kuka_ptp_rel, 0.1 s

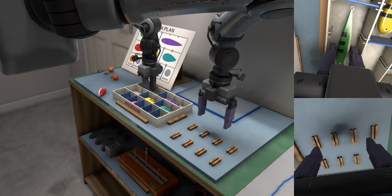R joints 103 51 -123 108 -65 1 -35, 447 -297 97, 0 0 -100, 1 -100 0, 93. L joints 87 19 -111 85 -68 -1 66, 497 102 38, -1 0 -100, -100 -1 1, 30. Torso joints 562. Base. Camera -153 -692 510, 56 70 -45, 78 -62 1

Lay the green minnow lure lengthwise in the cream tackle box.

R: PTP_REL {A1 -0.01, A2 -0.04, A3 0.02, A4 -0.05, A5 0.01, A6 0.02, A7 0.00}
L: PTP_REL {A1 0.56, A2 0.24, A3 0.37, A4 0.52, A5 -0.59, A6 0.28, A7 0.23}
L: GRIP(30.0)
